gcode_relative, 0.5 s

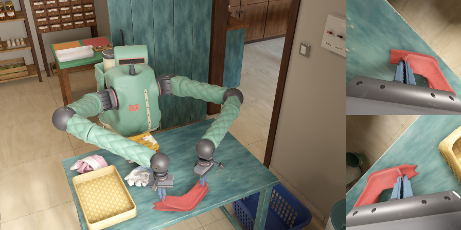R 887 -222 82, 1 3 -100, -54 -84 -3, 4. L 902 -3 83, 2 -3 -100, 42 -91 3, 3. Base. Camera 1937 -736 1282, -74 40 -54, 48 87 -1

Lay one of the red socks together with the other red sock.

T1 G91 G1 X-7.9 Y-0.7 Z-25.3 A2.9 B-1.9 C-0.1 S6.4
T2 G91 G1 X-7.2 Y0.6 Z-24.6 A-2.9 B-1.2 C0.0 S3.4
